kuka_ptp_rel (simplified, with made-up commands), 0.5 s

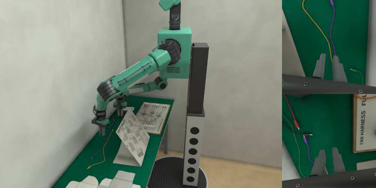R joints 11 5 -29 82 15 -85 -59, 499 -89 93, 1 10 -99, -100 7 0, 16. L joints 64 34 -113 81 66 -53 -51, 545 232 115, 2 5 -100, 92 -38 0, 16. Torso joints 895. Base. Camera 12 1428 990, 18 -90 -41, -98 -18 -3

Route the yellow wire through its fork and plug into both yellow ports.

R: PTP_REL {A1 4.91, A2 -5.91, A3 -1.79, A4 -9.49, A5 -1.43, A6 3.07, A7 1.05}
L: PTP_REL {A1 -1.78, A2 8.00, A3 0.68, A4 -7.84, A5 9.89, A6 7.27, A7 -22.07}
